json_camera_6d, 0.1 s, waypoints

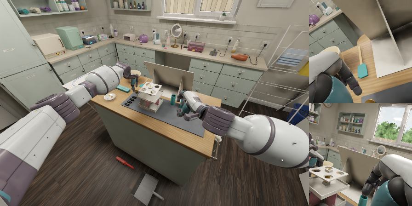R 129 16 623, -36 31 88, 8 -93 36, 20, tips 24 30 133, 25 86 135, 9 55 93. L -171 -137 997, -1 74 68, -21 66 -72, 27, tips 22 -25 154, 22 -91 155, 9 -54 93. Base. Head 0 43. Camera 648, 0 -73 -68
{"right": {"position": [0.129, 0.016, 0.623], "rotation": [-0.930, -0.203, -0.307, 0.085, -0.930, 0.358], "gripper": 0.020, "thumb": [0.024, 0.030, 0.133], "index": [0.025, 0.086, 0.135], "middle": [0.009, 0.055, 0.093]}, "left": {"position": [-0.171, -0.137, 0.997], "rotation": [0.978, 0.145, -0.150, -0.209, 0.660, -0.722], "gripper": 0.027, "thumb": [0.022, -0.025, 0.154], "index": [0.022, -0.091, 0.155], "middle": [0.009, -0.054, 0.093]}, "base": [0.000, 0.000, 0.000], "head": [0.002, 0.750]}

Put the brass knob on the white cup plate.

{"right": {"position": [0.131, 0.018, 0.622], "rotation": [-0.930, -0.202, -0.309, 0.082, -0.929, 0.360], "gripper": 0.021, "thumb": [0.024, 0.029, 0.133], "index": [0.025, 0.086, 0.135], "middle": [0.009, 0.055, 0.093]}, "left": {"position": [-0.171, -0.137, 0.999], "rotation": [0.978, 0.146, -0.150, -0.209, 0.659, -0.722], "gripper": 0.027, "thumb": [0.022, -0.025, 0.154], "index": [0.022, -0.091, 0.155], "middle": [0.009, -0.054, 0.093]}, "base": [0.000, 0.000, 0.000], "head": [0.003, 0.750]}
